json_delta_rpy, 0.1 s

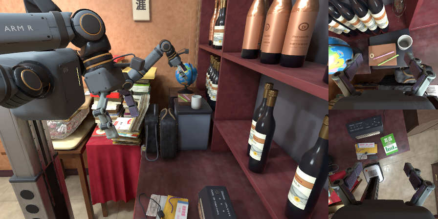R 391 -332 549, 32 -12 -94, -31 -95 2, 106. L 649 460 498, 60 14 -79, -10 -96 -25, 106. Camera 470 -743 764, 3 92 -39, 100 -3 0

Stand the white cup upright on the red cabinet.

{"right": {"position": {"x": 0.1, "y": -0.4, "z": 0.1}}, "left": {"position": {"x": 4.3, "y": -15.1, "z": -15.3}, "rotation": {"roll": -2.7, "pitch": 1.3, "yaw": 3.4}}}
